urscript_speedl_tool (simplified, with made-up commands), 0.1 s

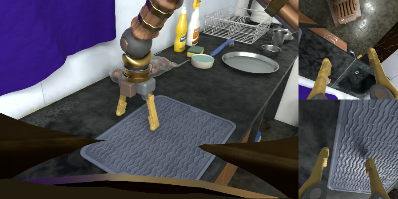R -15 410 581, 3 100 -2, 82 -4 -58, 100. L -1 150 -19, 0 100 0, 24 0 -97, 100. Camera 435, 2 52 86, 100 -4 0

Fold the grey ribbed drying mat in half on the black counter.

right: speedl(in_tool([0.000, 0.000, 0.030, 0.00, 0.00, 0.00]), a=5)
right: rq_move(0)
left: speedl(in_tool([0.000, 0.000, 0.000, 0.00, 0.00, 0.00]), a=5)
left: rq_move(0)
